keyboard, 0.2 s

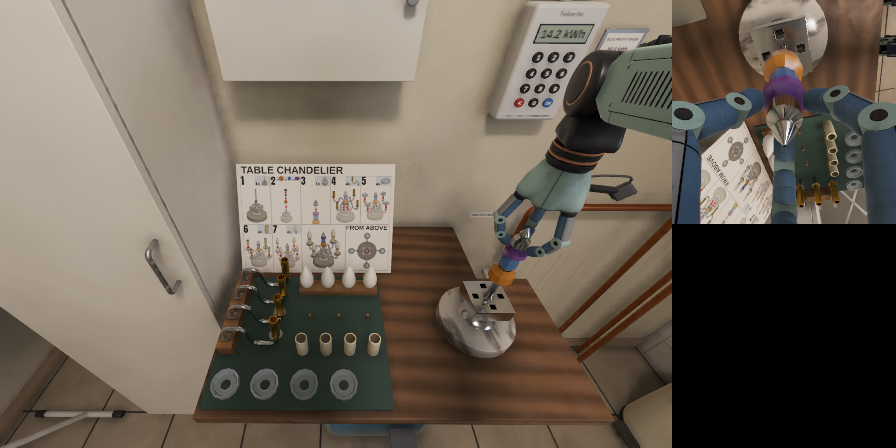R 330 349 360, 0 100 0, -68 -1 -73, 33, tips 0 -25 147, 21 12 147, -21 12 147. Base. Head 0 41. Camera 636, 0 66 75, 100 0 0

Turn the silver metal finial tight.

> x11 thumb 0 3 0 index -2 -1 0 middle 2 -2 0
